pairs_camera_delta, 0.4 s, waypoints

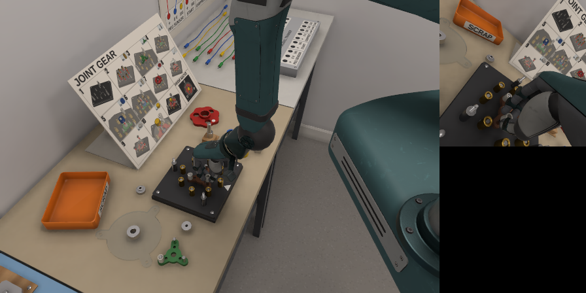R -30 77 854, -1 70 72, -82 -41 39, 5, tips 15 37 124, 24 56 125, 7 58 125. Base. Camera 733, 1 -70 -72

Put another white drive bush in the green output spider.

position x=-2 y=-11 z=-20 rotation rx=+0.0 ry=-0.7 rz=-0.7 grip=-5 thumb thumb_x=+0 thumb_y=+5 thumb_z=-1 index index_x=-1 index_y=-3 index_z=-1 middle middle_x=+0 middle_y=-4 middle_z=-2 | base forward=+0 left=+0 turn_left=+0.0
